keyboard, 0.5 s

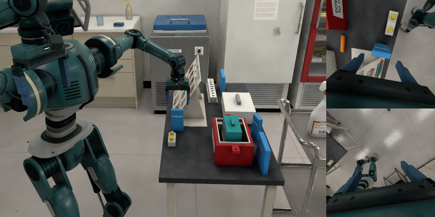R -283 309 701, 0 100 0, -50 0 -87, 110. L 58 713 1449, 0 100 0, -99 0 11, 90. Base. Camera 880, -1 46 89, 100 2 0

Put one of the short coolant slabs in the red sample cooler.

L> a3 f8 w3
